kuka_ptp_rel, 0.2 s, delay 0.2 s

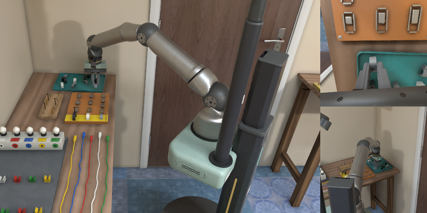R joints 3 60 -5 59 5 62 -139, 719 -65 47, 0 0 -100, 75 66 0, 13. Torso joints 457. Base. Camera -283 1067 866, 40 -75 -53, -85 -52 8

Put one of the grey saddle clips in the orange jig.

PTP_REL {A1 -3.26, A2 -5.37, A3 -0.21, A4 10.23, A5 0.29, A6 -5.06, A7 2.63}
GRIP(6.6)
